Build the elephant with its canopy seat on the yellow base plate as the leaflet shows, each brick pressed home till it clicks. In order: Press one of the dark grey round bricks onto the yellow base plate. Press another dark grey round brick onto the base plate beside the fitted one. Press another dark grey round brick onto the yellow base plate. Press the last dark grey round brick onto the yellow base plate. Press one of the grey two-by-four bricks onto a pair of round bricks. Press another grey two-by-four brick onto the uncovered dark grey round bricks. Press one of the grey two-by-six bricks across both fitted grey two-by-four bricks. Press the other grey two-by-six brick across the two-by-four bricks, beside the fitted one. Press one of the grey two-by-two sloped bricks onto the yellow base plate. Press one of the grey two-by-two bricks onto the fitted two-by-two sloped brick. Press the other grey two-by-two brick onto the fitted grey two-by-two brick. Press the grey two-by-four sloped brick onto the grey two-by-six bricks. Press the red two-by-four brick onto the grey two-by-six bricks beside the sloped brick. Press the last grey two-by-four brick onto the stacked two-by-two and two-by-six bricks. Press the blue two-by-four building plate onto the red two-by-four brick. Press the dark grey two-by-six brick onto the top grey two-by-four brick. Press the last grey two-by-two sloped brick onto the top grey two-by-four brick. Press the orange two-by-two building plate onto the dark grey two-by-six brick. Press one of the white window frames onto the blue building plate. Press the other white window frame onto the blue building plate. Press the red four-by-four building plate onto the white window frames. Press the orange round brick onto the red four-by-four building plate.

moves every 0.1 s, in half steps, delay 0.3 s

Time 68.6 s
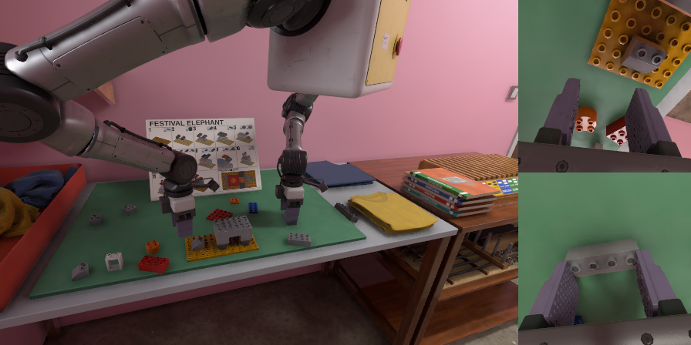C522 R529612436500600500518500402056e539539512 L449604400500600500554500416045e417511341

L395498531500446500500
L395500531500446500500e494496527
L395502531500446502500
L395504533500446502500
L397508532500446500500
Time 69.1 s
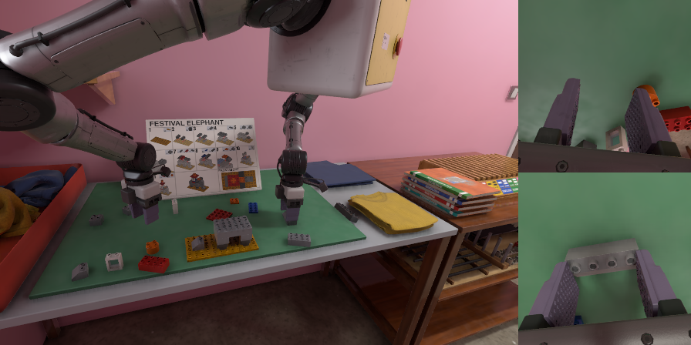C522 R529612436500600500518500402056e539539512 L422602408501600500588499452045e416508342

L400510530500446500500
L406512528500450502500
L417514526500456502500
L439514518500468502500
L461510510500480502500
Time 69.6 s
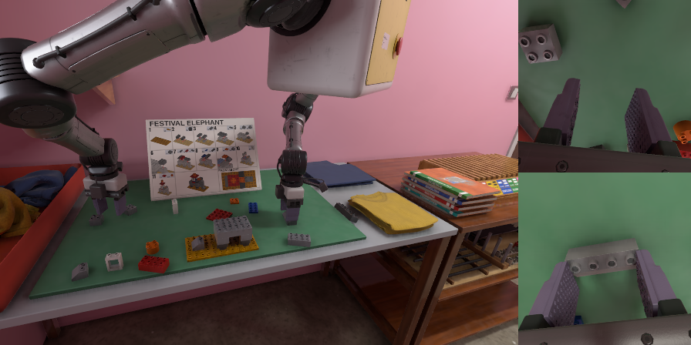C522 R529612436500600500518500402056e539539512 L394603417501600500600499500045e416510354

L483506503
L496504501
L500502500502500500500
hold
L500500500500500500500
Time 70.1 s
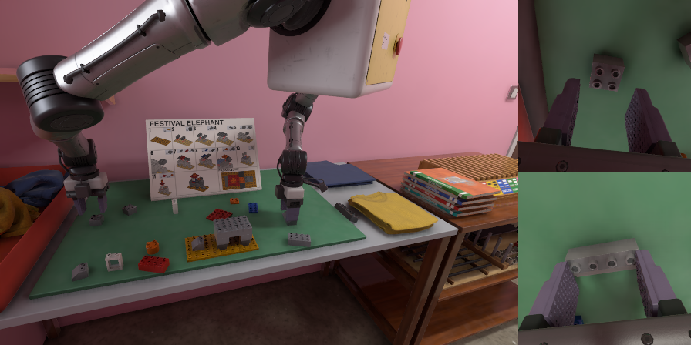C522 R529612436500600500518500402056e539539512 L380606421500600500597500526045e418515365

Le497494505
hold
hold
L502514500
L502528500
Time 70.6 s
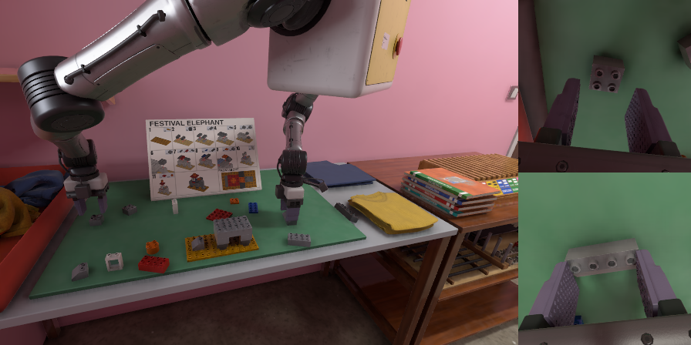C522 R529612436500600500518500402056e539539512 L380606421500600500597500526045e418514365

L502536500
L500534500
L500528500
L500520500
hold
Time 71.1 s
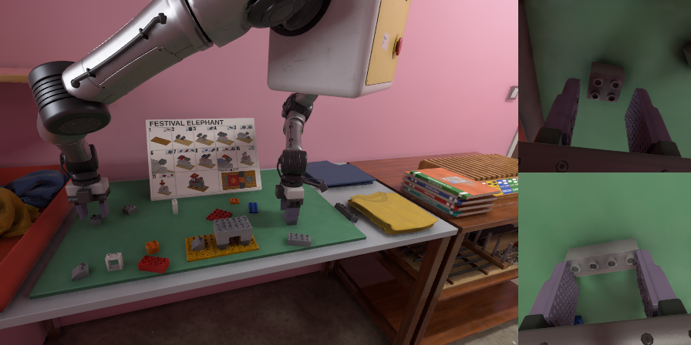C522 R529612436500600500518500402056e539539512 L380611421500600500597500526045e420517368

L500502500
hold
L500500498500500500460
L500500500500500500460
L500500500500500500460
hold
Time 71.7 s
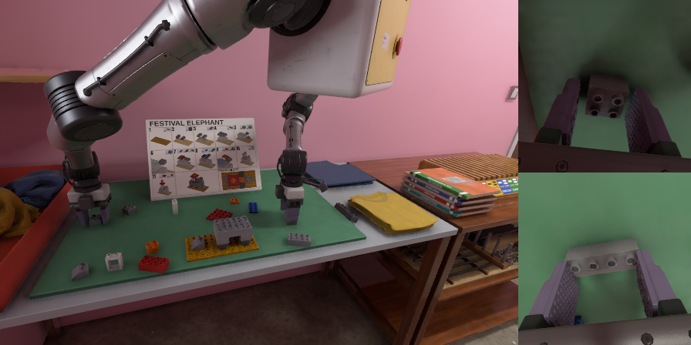C522 R529612436500600500518500402056e539539512 L380615421500600500597500526045e422520371

L500500500500500500462
hold
hold
hold
hold
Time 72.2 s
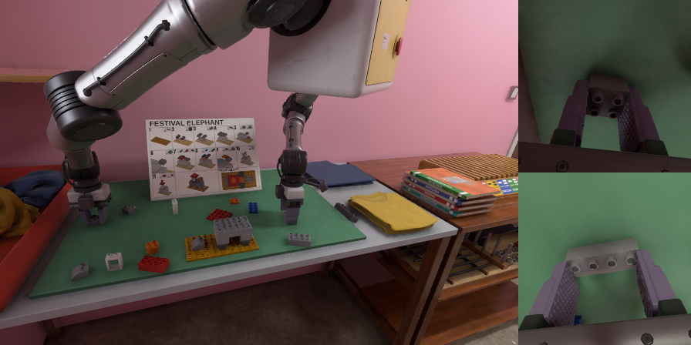C522 R529612436500600500518500402056e539539512 L380615421500600500597500526030e422520371

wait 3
L500482498
L504464499500502500500
L520462494500512500500
L544474487500524500500
L574480477500538500500e480470437
L595480473500548500500e483468433
L606480469498552498500e488472438
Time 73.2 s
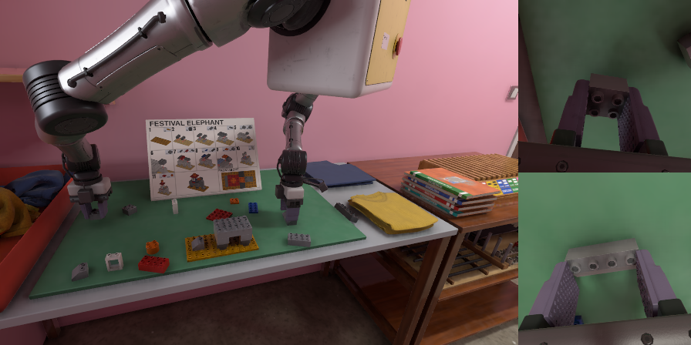C522 R529612436500600500518500402056e539539512 L383609420500600500598500520030e419516365

L608484469498554498500e492480447
L606484469500554500500e495482456
L608488469500556500500
L606490469500556498500
L608492471498556498500
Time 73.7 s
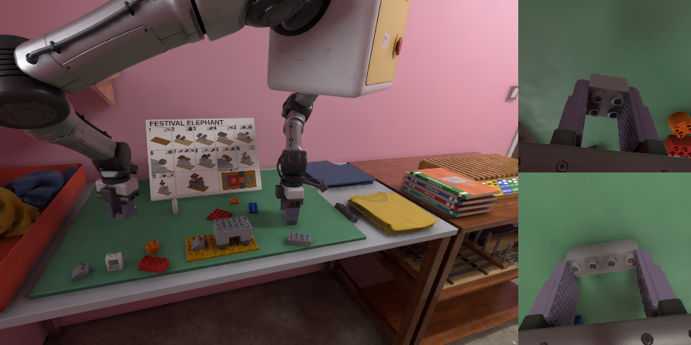C522 R529612436500600500518500402056e539538512 L405604414500600500598500481030e415509349

L608496469498554500500
L608498469500554500500
L606502469500554498500e506512501
L605504469500554500500e506514511
L597510473500550500500
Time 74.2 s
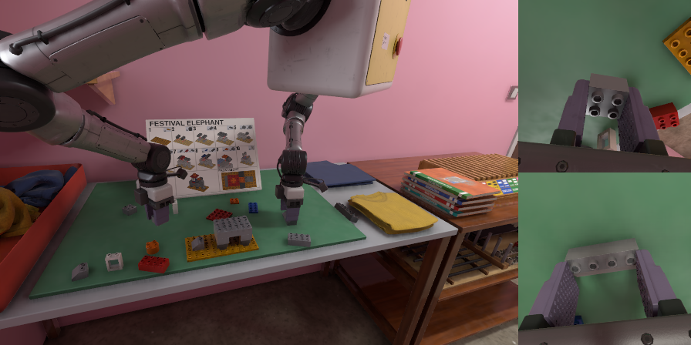C522 R529612436500600500518500402056e539539512 L434602406500600500576500435030e416508342

L589512475500544500500
L563512482498532500500
L539510490498520498500
L517510495500510498500
L507508497
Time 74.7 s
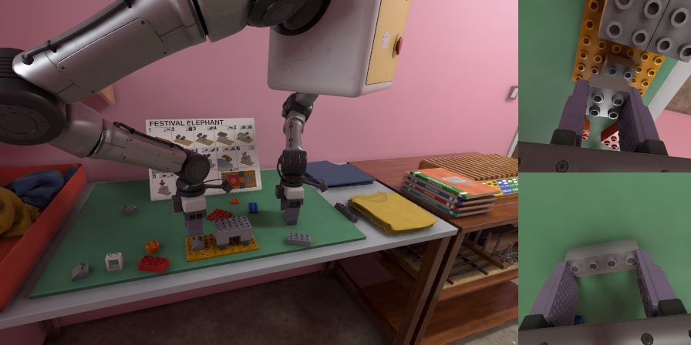C522 R529612436500600500518500402056e539538512 L460603398499600500539500408030e418513344

L500508500
L498506500
hold
hold
L500500500
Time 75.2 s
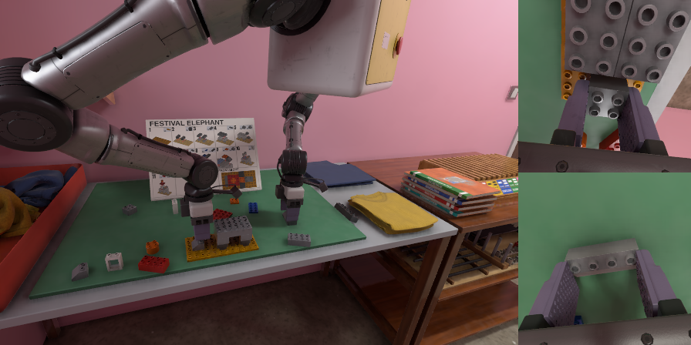C522 R529612436500600500518500402056e539538512 L466606397500600500530500405030e419516345

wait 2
L500504500
L500508502
L502510502
L502510500
L500510498
L500514498
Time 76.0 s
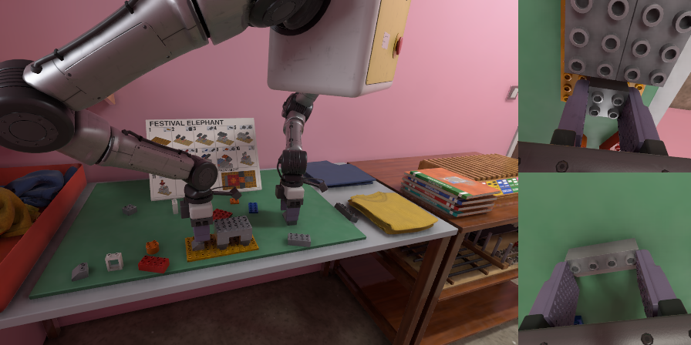C522 R529612436500600500518500402056e539538512 L465607397500600500530500405030e420516346

L500516498
hold
L500514498
L500512498
L500510498
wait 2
L498502498500498500500
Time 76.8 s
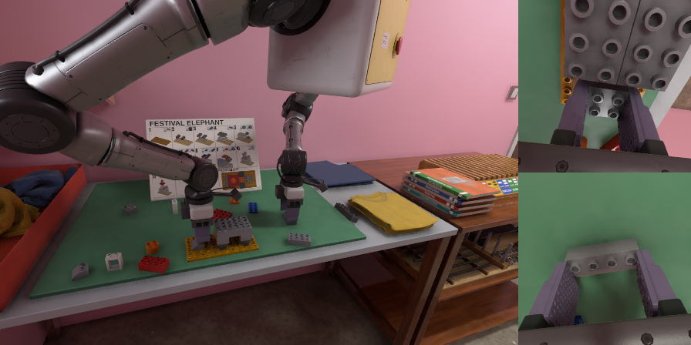C522 R529612436500600500518500402056e539538512 L466608397500600500530500405030e420517346

L498494498
hold
L500498500
L500506500
L500510500
L500510500
L500510500
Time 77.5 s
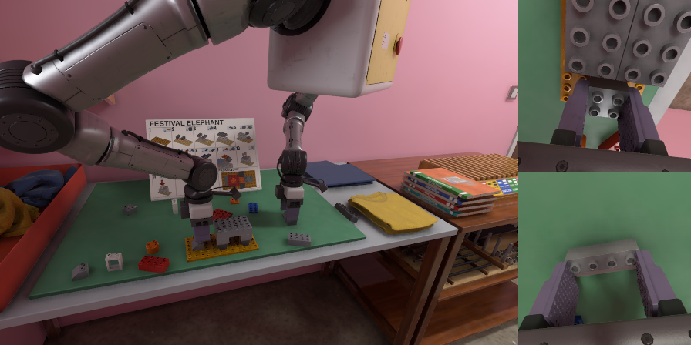C522 R529612436500600500518500402056e539538512 L465607397500600500531500405030e420517345

L500512500
hold
L500506500
L500502500
hold
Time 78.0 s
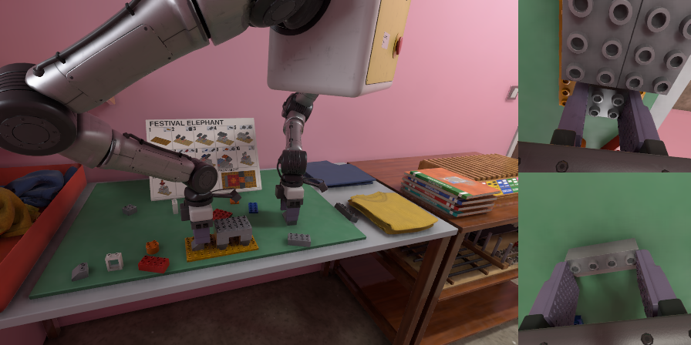C522 R529612436500600500518500402056e539538512 L465609397500600500531500405030e420518346

hold
L500502500500500500515
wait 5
L500496500
L500476500
L498456502
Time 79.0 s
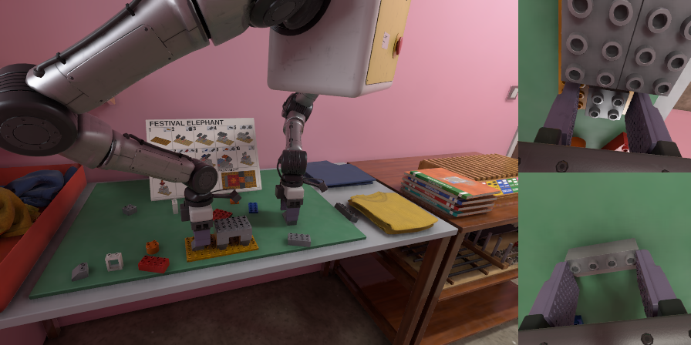C522 R529612436500600500518500402056e539538512 L465609397500600500531500405045e420518346

L481456510500494500500
L458470524500488500500
L430480541500478500500e481466512
L411486553500472500500
L402492559500470500500
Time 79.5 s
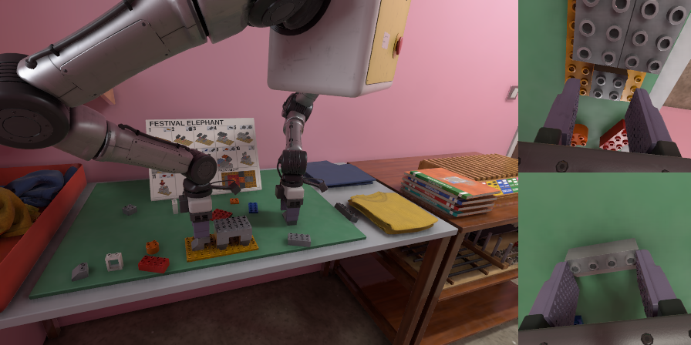C522 R529612436500600500518500402056e539538512 L465603397500600500531500405045e418514344

L400498559500470500500
L400502559500470500500
L400504559500470500500
L400508559500470502500
L402512559500470502500
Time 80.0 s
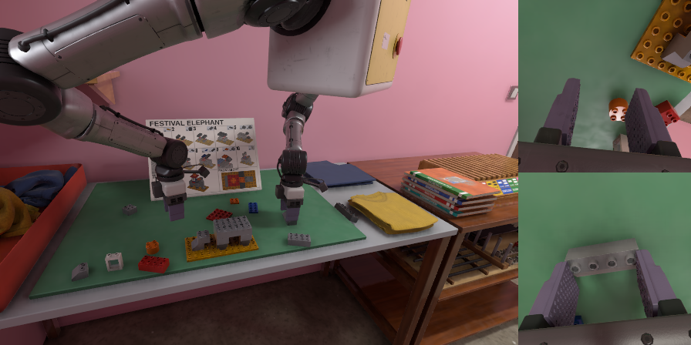C522 R529612436500600500518500402056e539538512 L442599411500600500554500416045e415507349

L402514559500470500500e505508556
L404516558500470500500e507510563
L409518553500472502500
L423522547500476502500
L444518533500482500500
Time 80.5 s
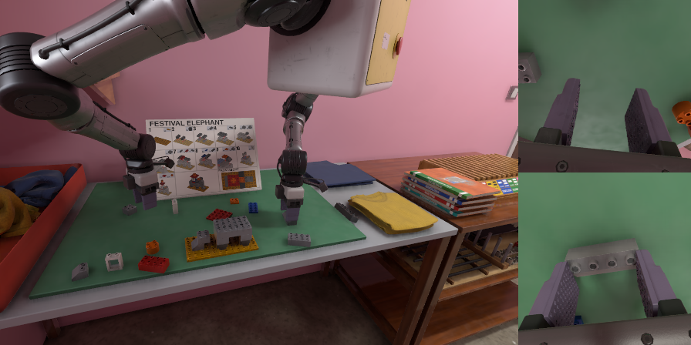C522 R529612436500600500518500402056e539538512 L418601425500600500573500432045e415508360

L465514521502490500500
L482508507
L496504501500498502500
hold
hold
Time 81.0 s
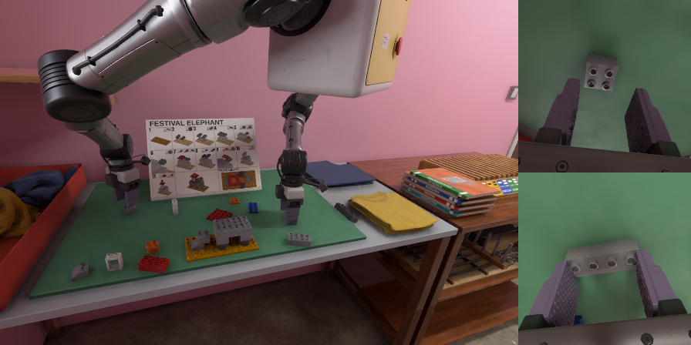C522 R529612436500600500518500402056e539539512 L397606438501600500586499449045e419513374

L500514500
L500528500
L504536501
L502536498
L500528498
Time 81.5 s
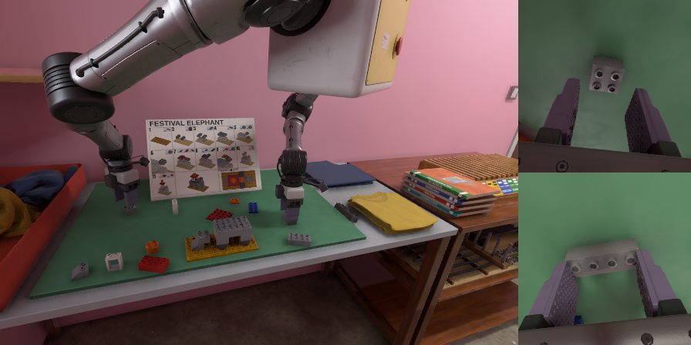C522 R529612436500600500518500402056e539538512 L396606438500600500587500450045e419514375

L500520500
hold
hold
hold
L500500500500500500460
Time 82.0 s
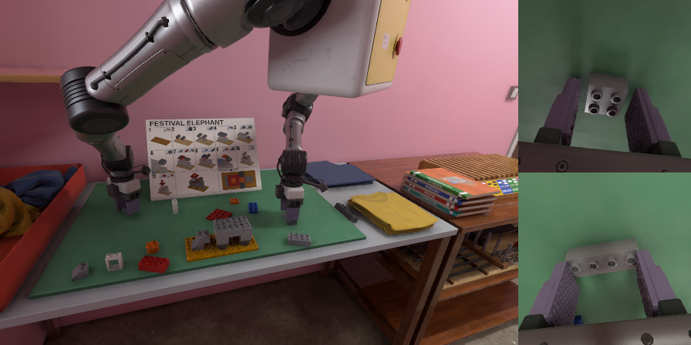C522 R529612436500600500518500402056e539538512 L397615438500600500587500450045e423519379

L500500500500500500460
L500500500500500500460
L500500500500500500460
L500500500500500500467
hold
hold
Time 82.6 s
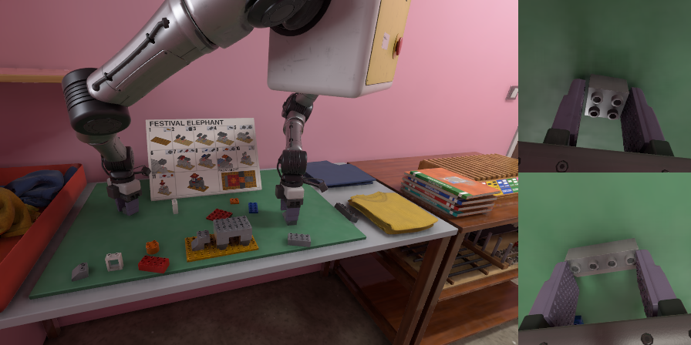C522 R529612436500600500518500402056e539538512 L397615438500600500587500450032e424519379

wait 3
L500480500
L503462496500502500500e477470481
L517462487500506500500e472464468
L542472474500512500500
L570474457500520500500
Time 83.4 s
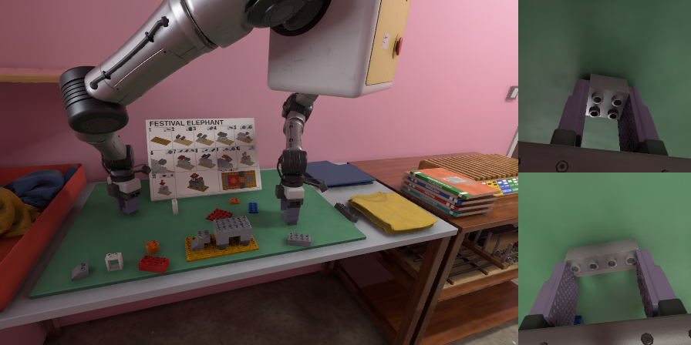C522 R529612436500600500518500402056e539539512 L397614438500600500587500450030e423519378

L587470446500526498500
L596472442498530498500
L598476443498530500500e487476444
L598478441500530500500e492482451
L598480439500530498500e495488454
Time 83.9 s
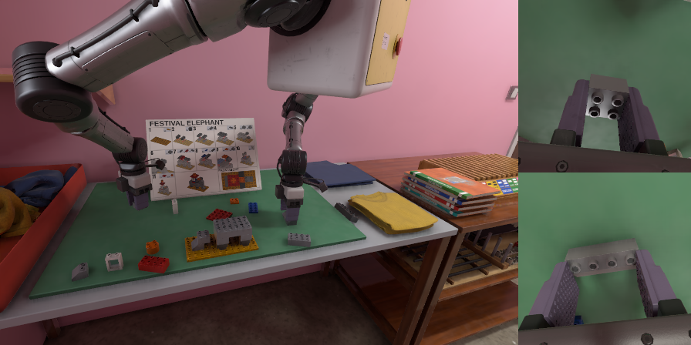C522 R529612436500600500518500402056e539539512 L410605430499600500579501439030e416510364

L600484439498530498500
L600488441498532500500
L602492441500532500500
L600494441500530500500
L591502445500526500500
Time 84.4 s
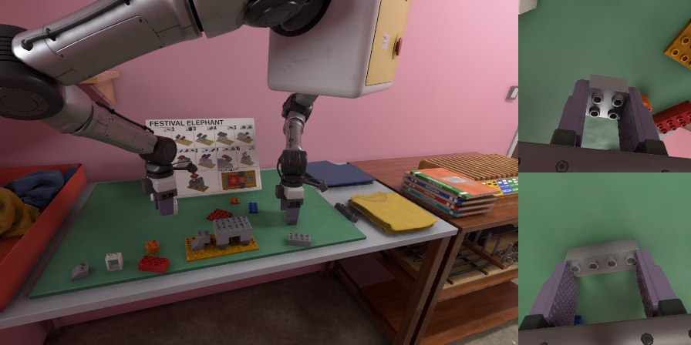C522 R529612436500600500518500402056e539539512 L438599413500600500557500418030e414506351

L580510451498524498500e512522492
L558512465498518498500e508518500
L537510479500512500500e506514501
L519508490
L505508495
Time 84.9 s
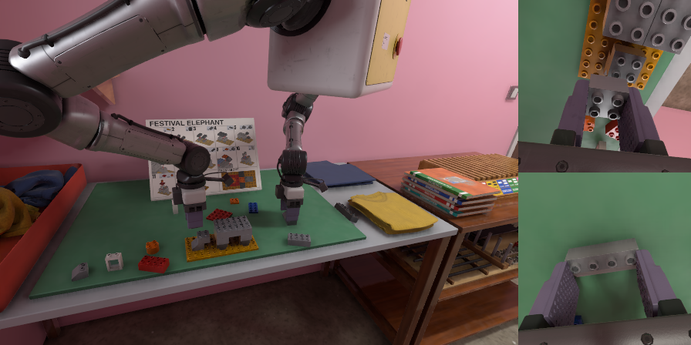C522 R529612436500600500518500402056e539539512 L460599400500600500536500407030e417511345

L500508500
L498506500
L500504500
hold
hold
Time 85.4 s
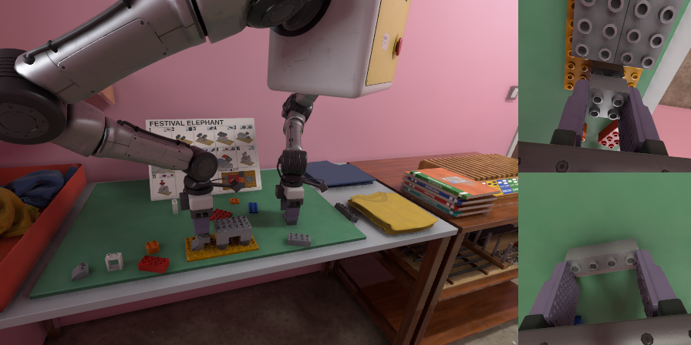C522 R529612436500600500518500402056e539539512 L465601397500600500531500405030e418513345

hold
hold
hold
L498500502
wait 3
L502502498
L502506498500502500500
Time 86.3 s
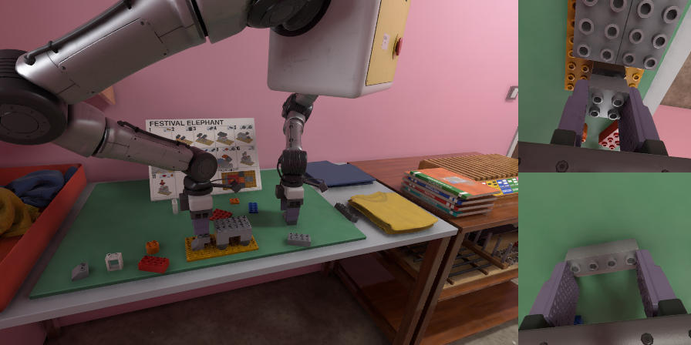C522 R529612436500600500518500402056e539539512 L465602397500600500532500405030e418513345

L502510500
L500512500
L500514500
L500516500
L500518500
hold
